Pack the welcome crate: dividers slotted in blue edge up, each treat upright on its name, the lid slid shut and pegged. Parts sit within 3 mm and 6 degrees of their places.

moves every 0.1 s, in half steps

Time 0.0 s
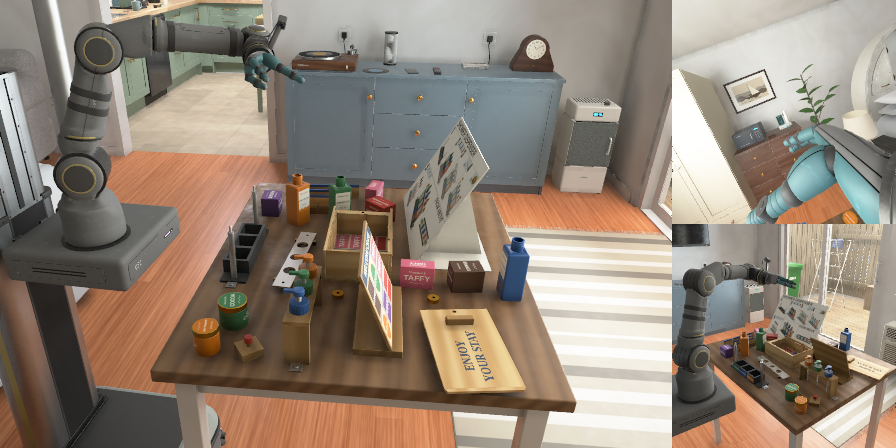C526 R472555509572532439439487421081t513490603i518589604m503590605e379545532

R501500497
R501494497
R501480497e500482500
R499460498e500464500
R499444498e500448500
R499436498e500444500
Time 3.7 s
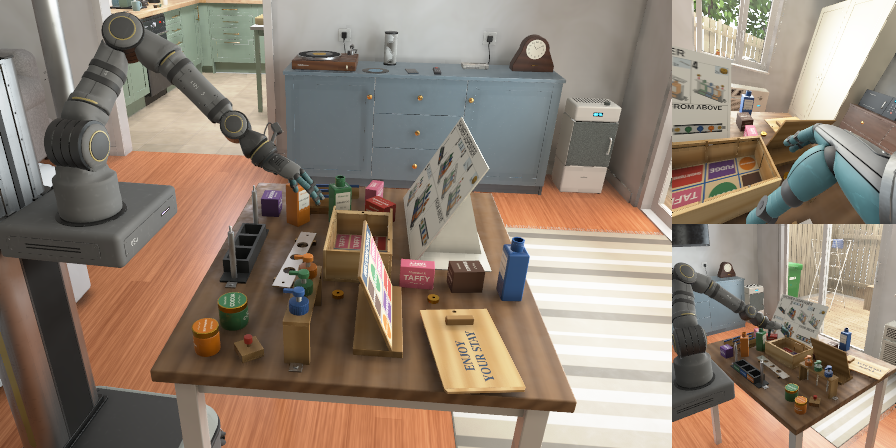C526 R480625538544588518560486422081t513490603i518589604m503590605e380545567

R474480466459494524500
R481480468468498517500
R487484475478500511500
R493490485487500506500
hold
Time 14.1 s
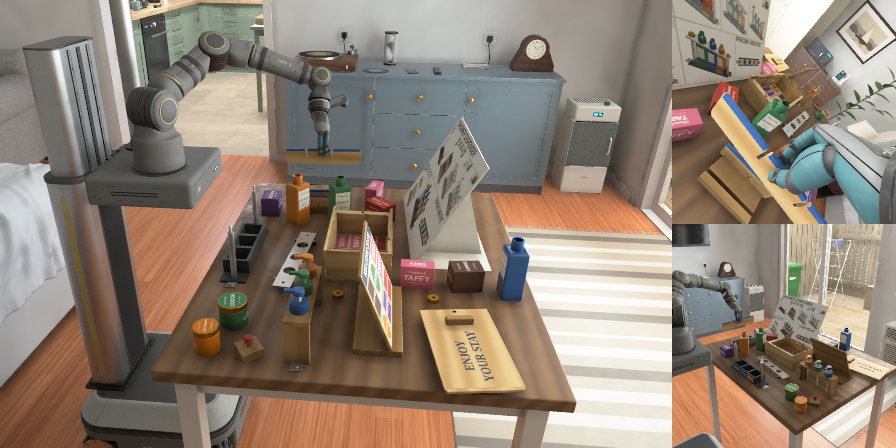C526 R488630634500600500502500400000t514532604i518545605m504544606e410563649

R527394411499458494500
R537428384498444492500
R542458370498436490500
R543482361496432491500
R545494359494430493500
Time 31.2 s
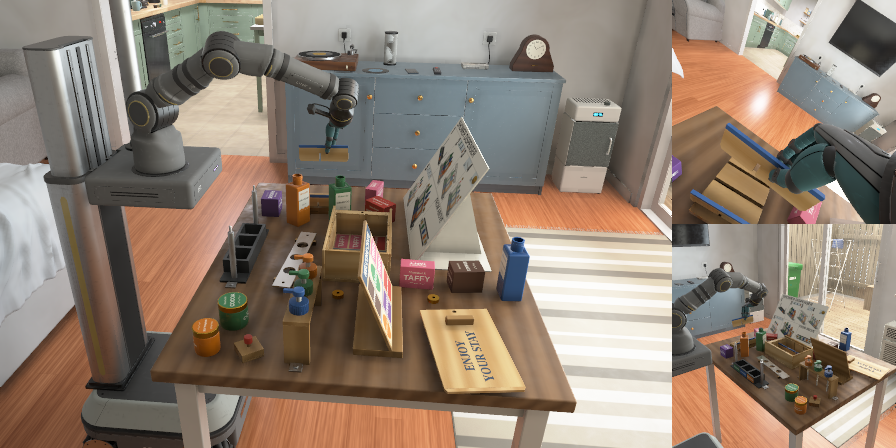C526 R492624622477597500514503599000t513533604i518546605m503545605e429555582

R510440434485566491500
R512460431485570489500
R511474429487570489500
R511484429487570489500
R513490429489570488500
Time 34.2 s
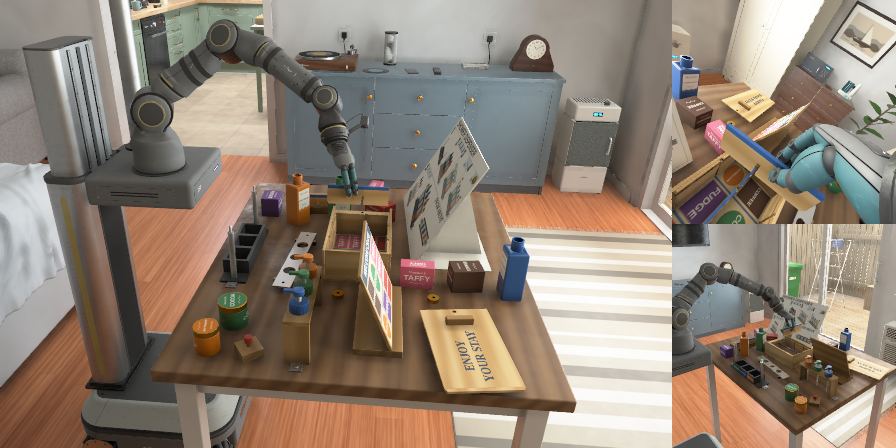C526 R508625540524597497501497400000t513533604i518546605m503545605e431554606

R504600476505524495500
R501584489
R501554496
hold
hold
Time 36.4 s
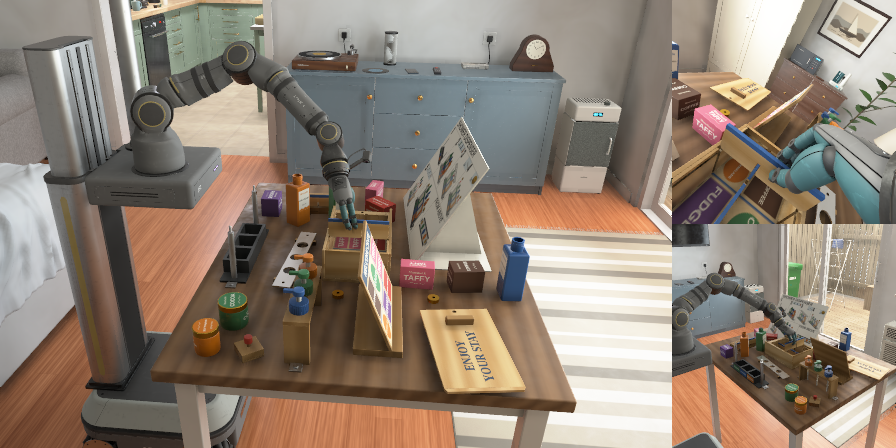C526 R508644537527596491493492400000t513533604i518546605m503545605e438566608

R500514498
R500514500
R500516500
R500516500
R500514500
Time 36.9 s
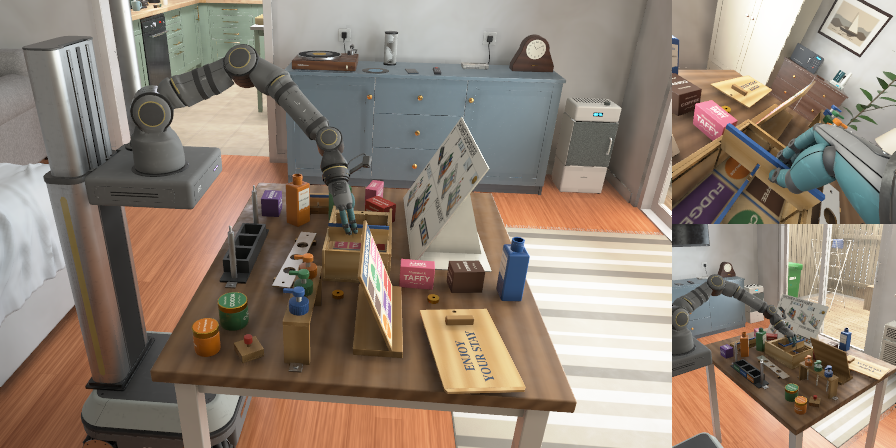C526 R508647537527596491493493400000t513533604i518546605m503545605e438568609

R500514498
R500514498
R500514498
R500514500
R500514500
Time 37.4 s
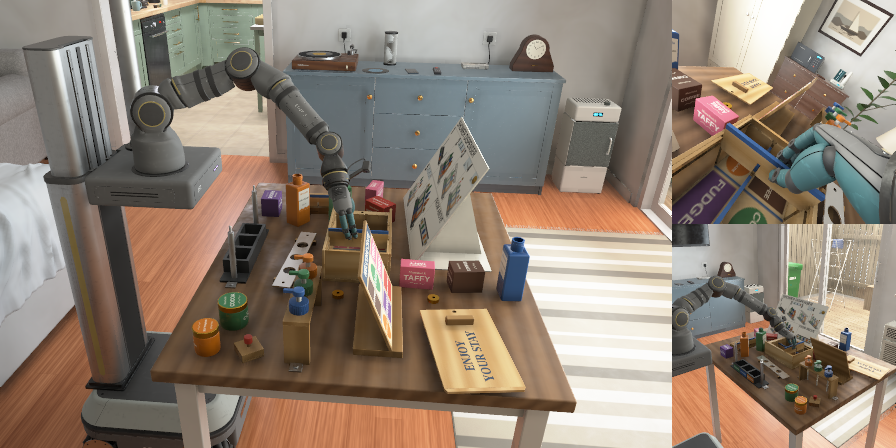C526 R508650537527596491493493401000t513533604i518546605m503545605e439569608

R500514500
R500516500
R500516498
R500514498
R500514498
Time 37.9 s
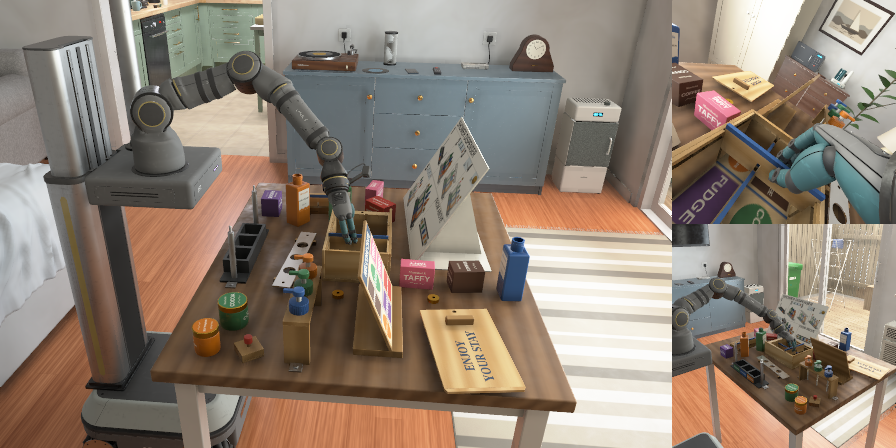C526 R508653537527596491493493400000t513533604i518546605m503545605e440572608

R500514500
R500516500
R500514500
R500514498
R500514498
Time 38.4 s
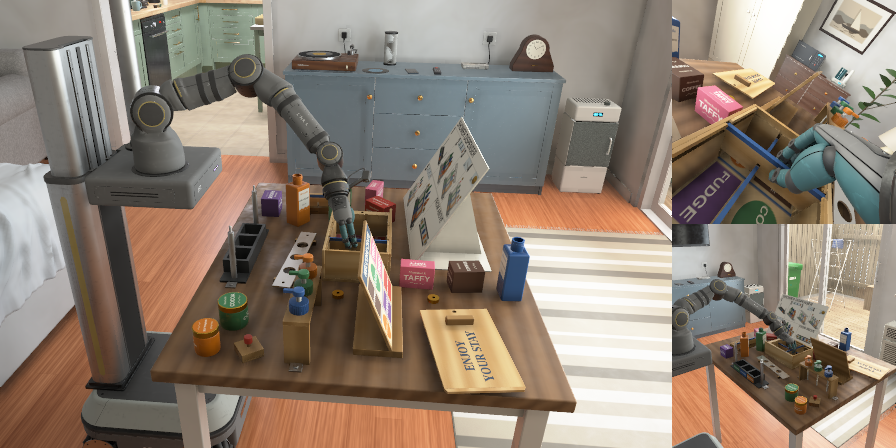C526 R508656537527596491493493400000t513533604i518546605m503545605e441574608

R500514498
R500514500
R500514500
R500514500
R500514500
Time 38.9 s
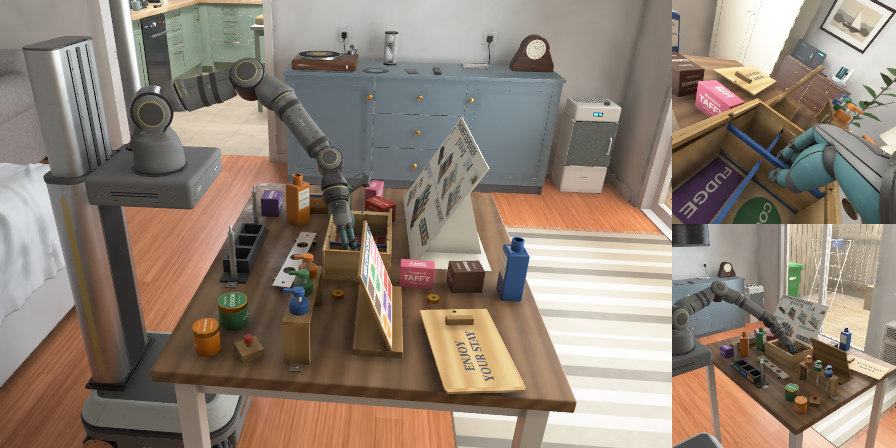C526 R508659537527596491493493401000t513533604i518546605m503545605e441576608

R500514500
R500514500
R500512498
hold
hold
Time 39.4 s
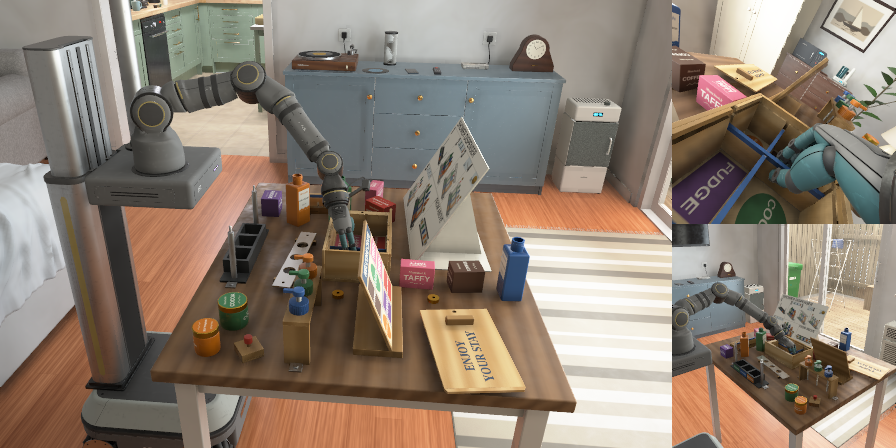C526 R508662537527596491493493400000t513533604i518546605m503545605e442578608

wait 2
Rt501506498i500496499m500498499
Rt500501500i500499500m500499500
Rt500499500i500501500m500501500
Rt500499500i500502500m500502500
Rt500498500i500502500m500503500
Rt500497500i500503500m500503500
Rt500495500i500505500m500505500
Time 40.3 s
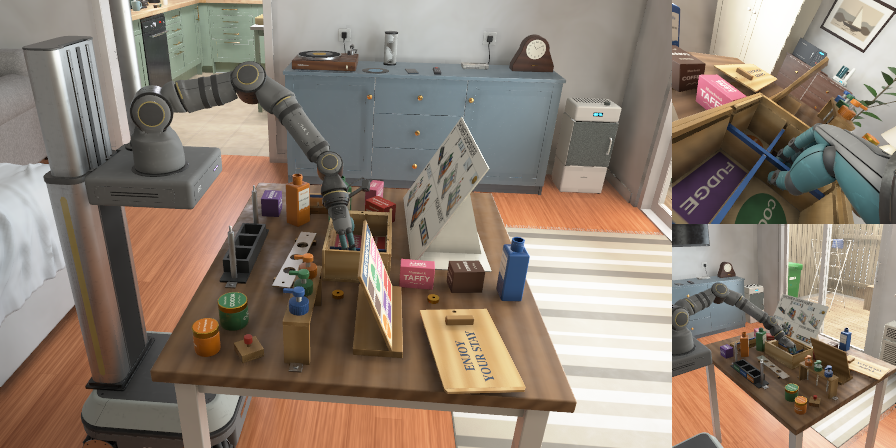C526 R508662537527596491493493400006t513530605i518548606m503548605e442578608

hold
Rt500498500
Rt500499500
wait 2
R500490500
R500468500
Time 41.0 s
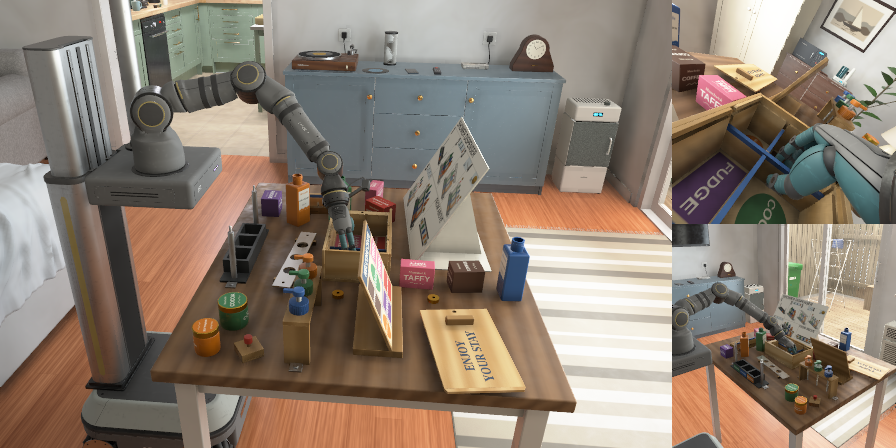C526 R508661537527596491493493400014t513526605i518553606m503552605e442578608

R500442500
R500414500
R500404500
R498412499
R500434498
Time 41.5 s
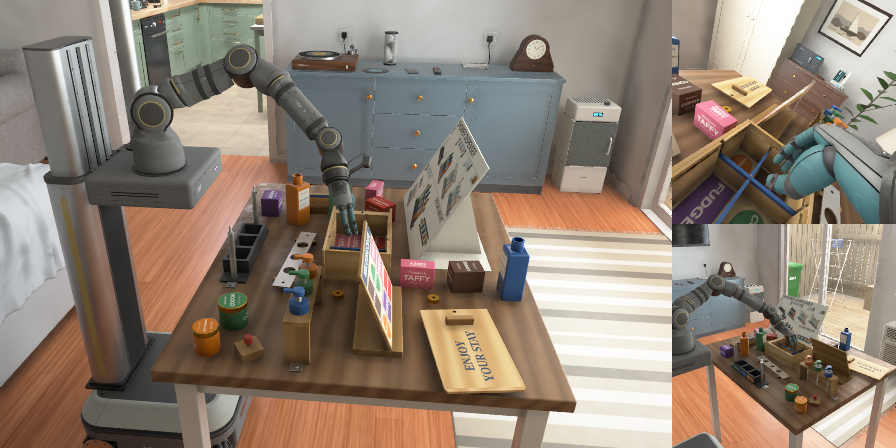C526 R508645537527596491493493400014t513526605i518553606m503552605e438568609

R500462498
hold
hold
hold
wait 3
R499474504t500497500i500503500m500503500
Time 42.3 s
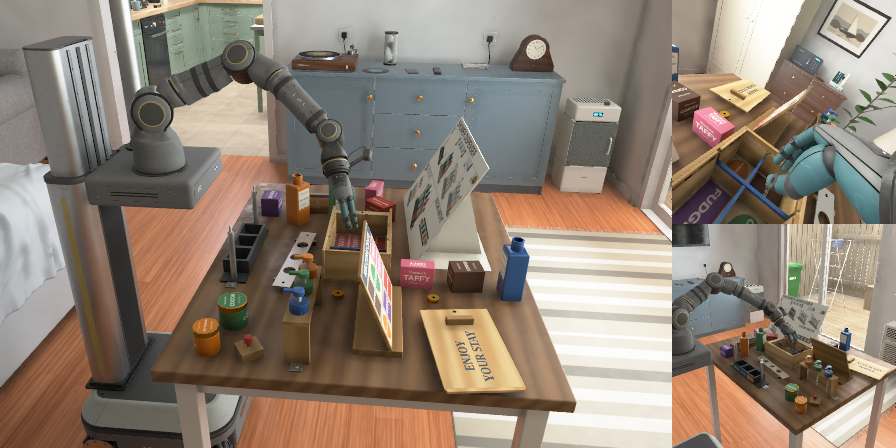C526 R508642537527596491493493400014t513526605i518553606m503552605e437565609

R496446516
R489422546500500502500
R481418579
R474436612501498504500
R470460633499498504500
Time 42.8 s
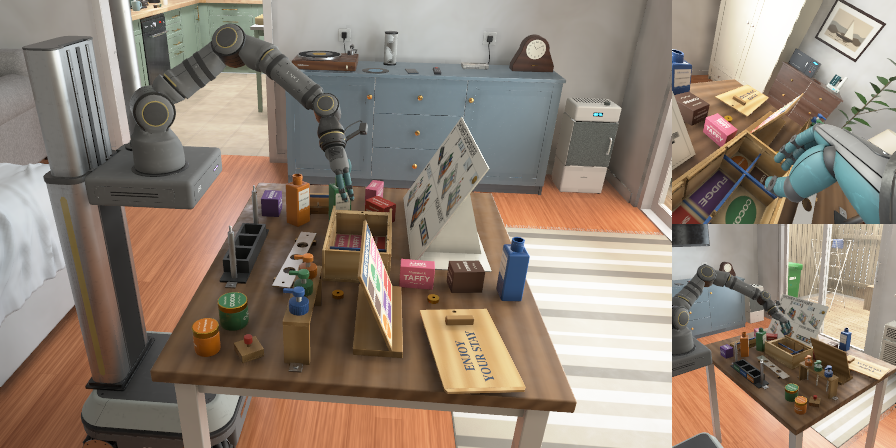C526 R505628550526596491494493400020t513523605i518556606m503555605e430556615

R467482648500498508500
R467492655501498514500
R467498657503498522500e457484550
R467500657505498530500
R469500654505498538500
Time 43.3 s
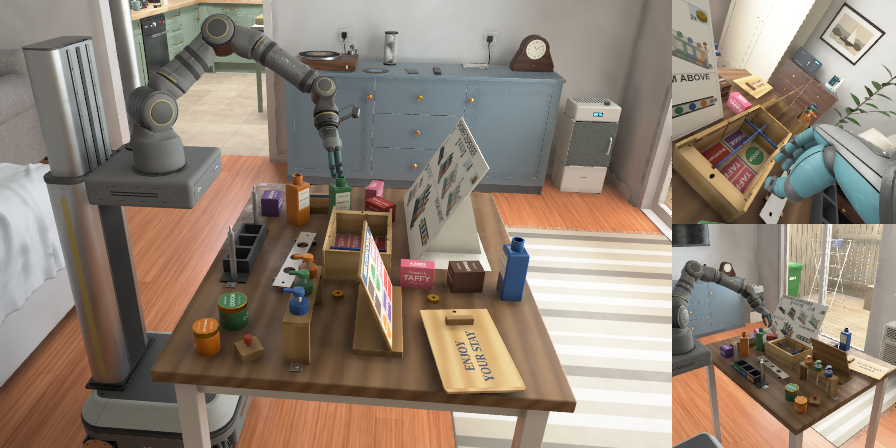C526 R498627582514599493497494400020t513523605i518556606m503555605e420551629

R471502648507498544500
R475510636508498548500
R478524625510500547500
R482548608508500541500
R484572591507500535500
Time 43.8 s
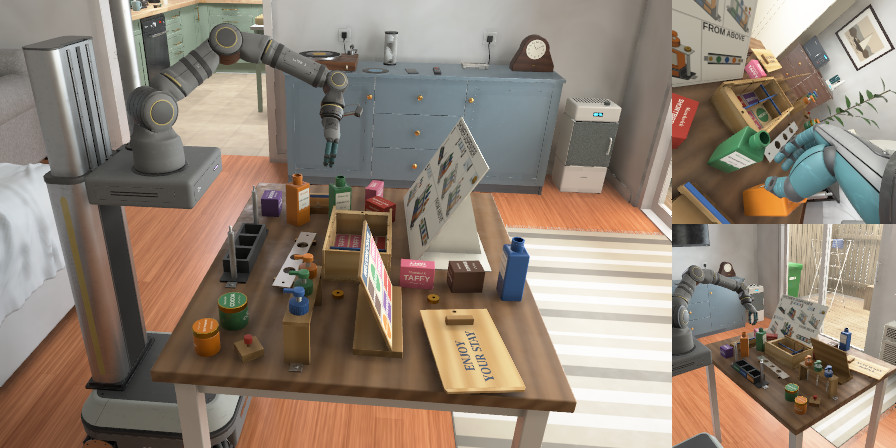C526 R493631609484599498499498400020t513523605i518556606m503555605e423558633

R487594565506500525500
R490606544504500517500
R495600522
R496584509
R498552500502500501500
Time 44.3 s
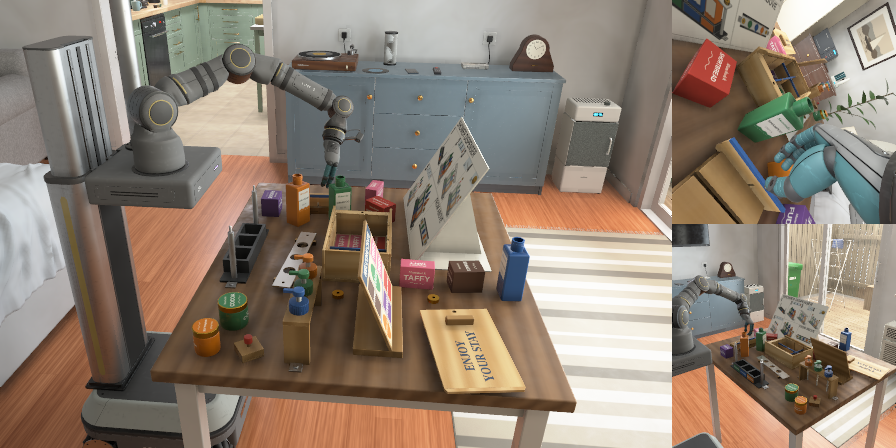C526 R491650616474597500499499400020t513523605i518556606m503555605e429571635

hold
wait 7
R501498498
hold
hold
hold
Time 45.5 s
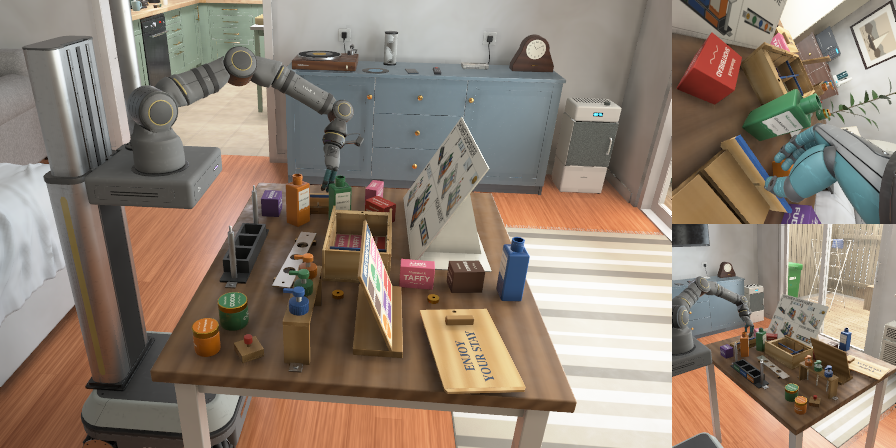C526 R491652616474597501499500400020t513523605i518556606m503555605e430572635

R501516496
R500534492
R500550492
R501550496
R500536498
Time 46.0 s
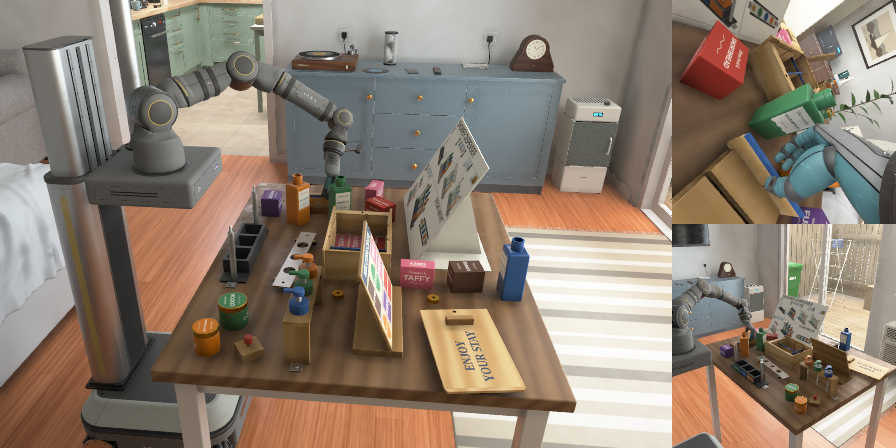C526 R491659616474597501499500400020t513523605i518556606m503555605e432576635

hold
R500506498
hold
hold
hold
R500500498t500506500i500494500m500495500
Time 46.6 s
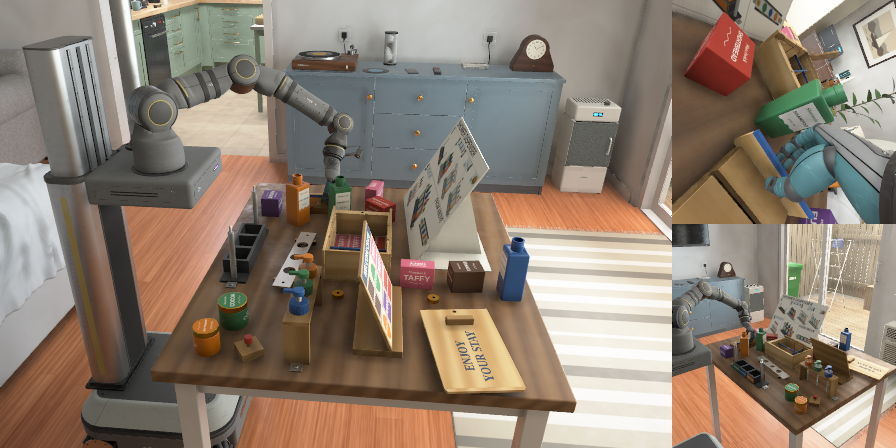C526 R491661616474597501499500400019t513523605i518555606m503555605e432578635

hold
Rt500506500i500493500m500494500
Rt500505500i500493500m500494500
Rt500505500i500493500m500494500
Rt500505500i500493499m500494500
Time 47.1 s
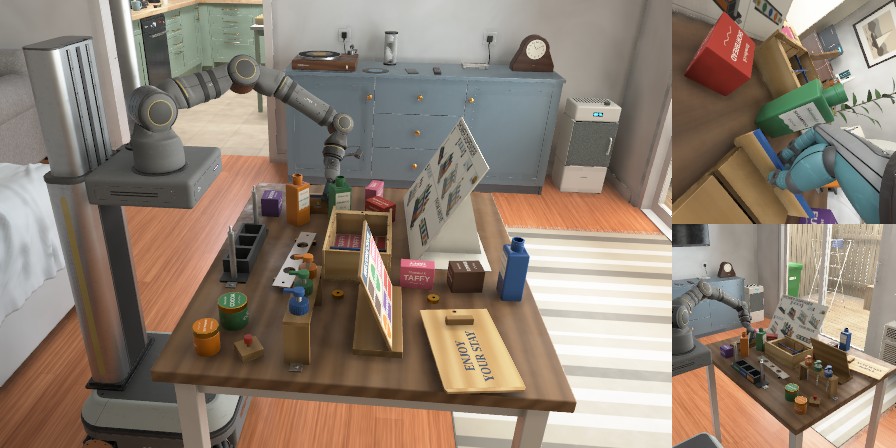C526 R491661616474597501499500400002t513531605i518546606m503546606e432578635

Rt500501500i500496499m500499500
Rt500506498i499495498m500499499
Rt501510496i499493497m500498498
Rt501511496
Rt501511496i499492497m501496498
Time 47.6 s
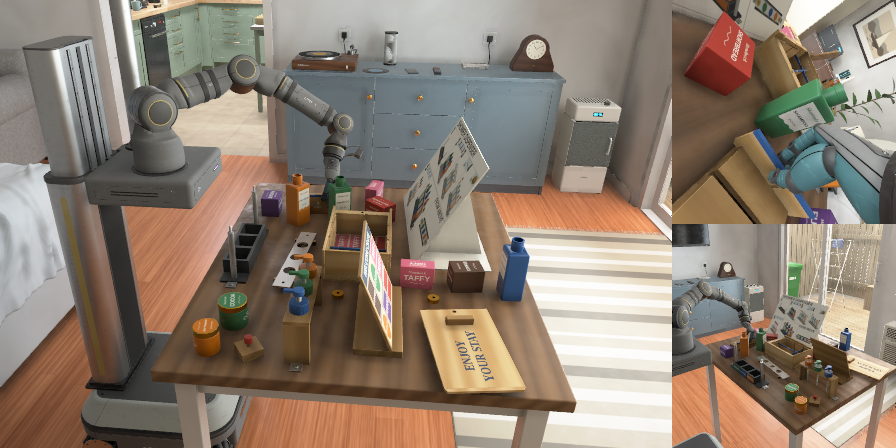C526 R491661616474597501499500400000t513532604i518544606m503545605e432578635

hold
hold
Ri500494498
hold
Rt502510497
hold
hold
Rt501510496i499495498
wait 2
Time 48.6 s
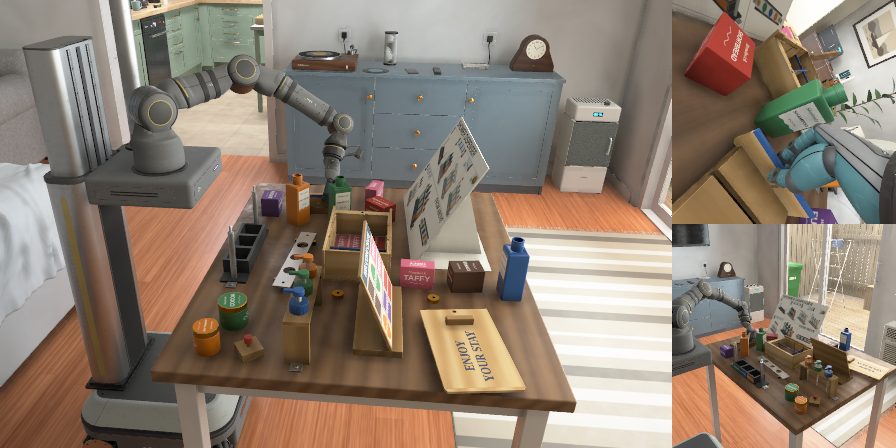C526 R491661616474597501499500400000t513532604i519545606m504545605e432578635

hold
R500476498
R500450498
R500420500
R500402500
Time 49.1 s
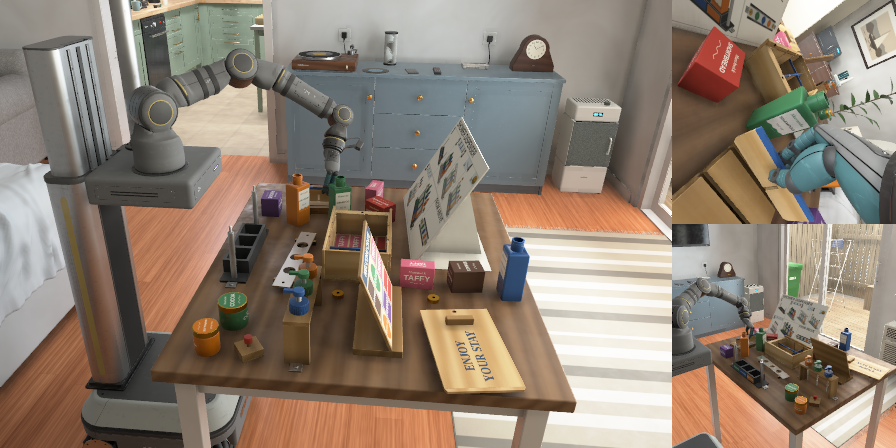C526 R491653616474597501499500400000t513533604i519545606m504545605e431574635

R500384498
R500368498500498500500
R503356497501488498500
R506352499505476495500
R512372497510460491500
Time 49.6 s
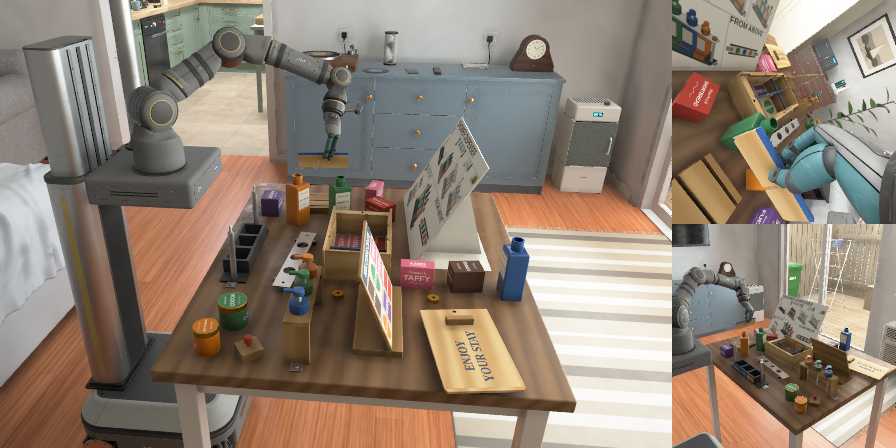C526 R492626616476597500507502400000t513533604i519545606m504545605e425560633

R516400496514446488500
R519432495513436486500
R519456495513432486500
R520476497511432487500
R520488497511432485500
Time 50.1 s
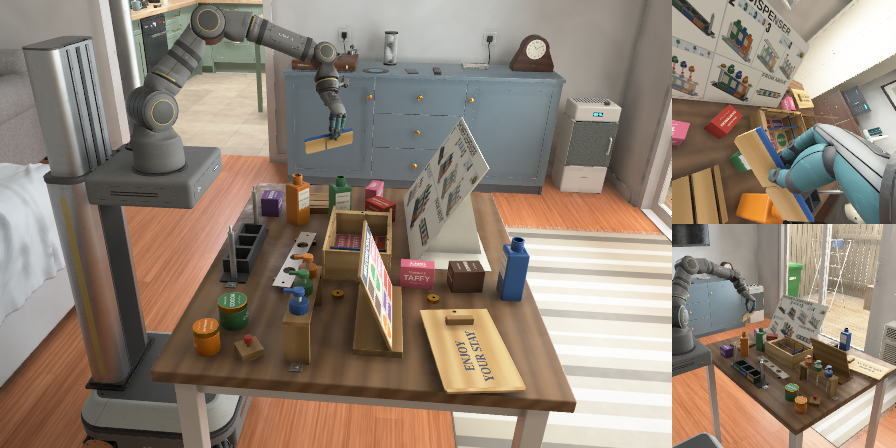C526 R496614615485599501550508414000t513533604i519545606m504545605e413545627

R520494497511430485500
R520498497508430483500
R520498497506430484500
R520500497506430482500
R522498497504430483500
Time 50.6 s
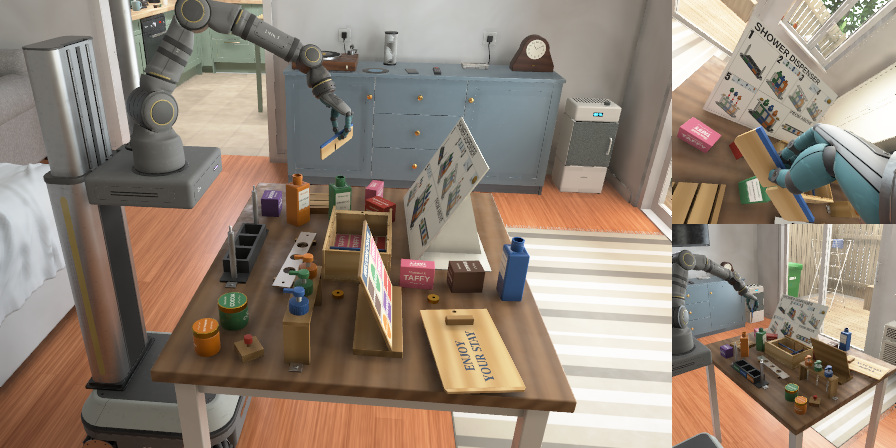C526 R500614615496600501586504448000t513533604i519545606m504545605e407537619

R521500495504430483500
R521498495502432483500
R519500495500432484500
R520500497498432482500
R519500495495430481500
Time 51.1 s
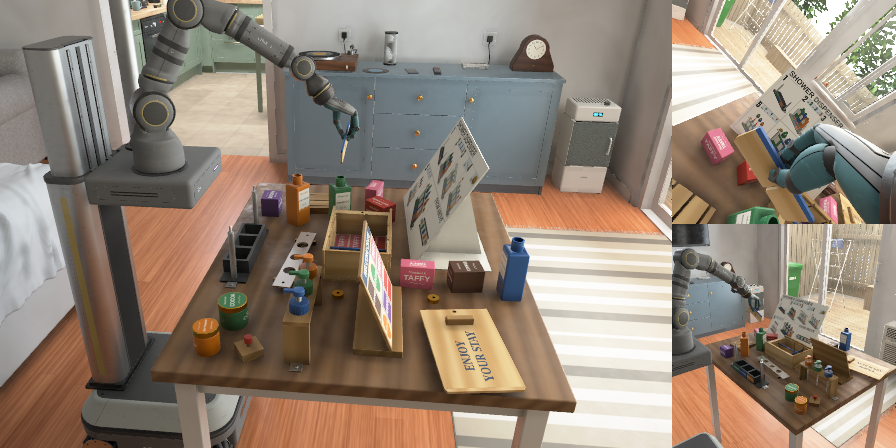C526 R505614615507600502600493495000t513533604i519545606m504545605e405534609

R521498495495432481500
R521498495493432481500
R522498497491434480500
R522496497491432480500
R522496497488432478500
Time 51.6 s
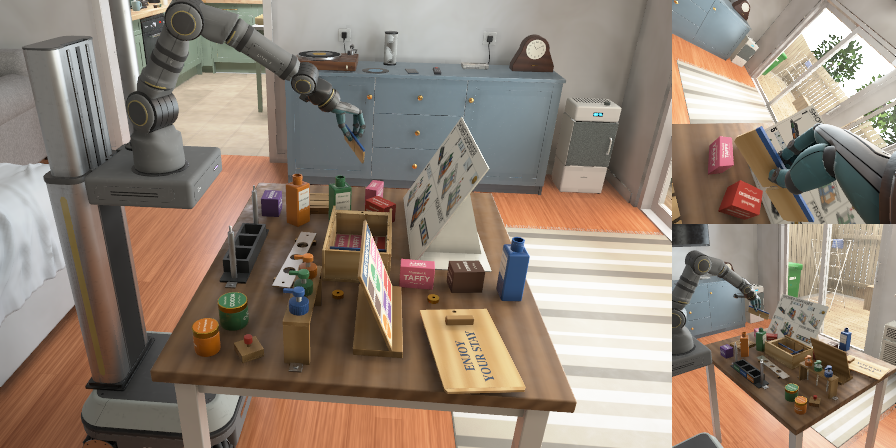C526 R509615614519598501589482542000t513533604i519545606m504545605e409536589

R522496497488432478500e525550395
R522502497486432479500
R520506497484436479500
R517514496485446483500
R512520497488458486500
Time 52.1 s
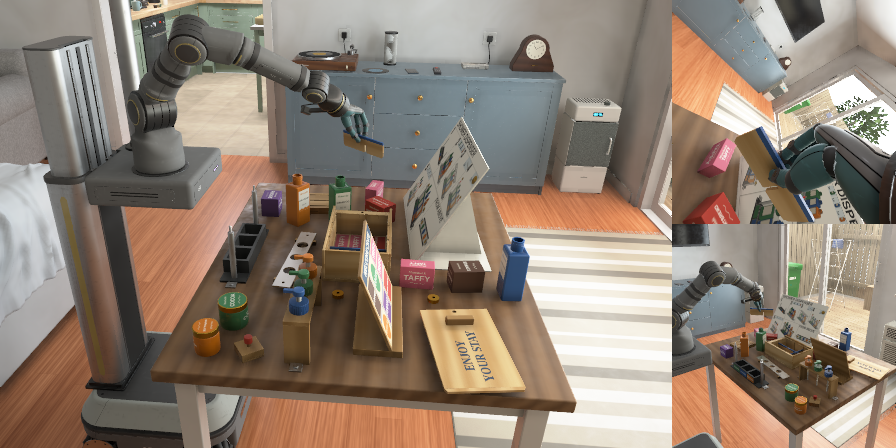C526 R514616613532595502560478577000t513533604i519545606m504545605e415546571

R508518498494474491500
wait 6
R500500500
hold
hold
B500497500
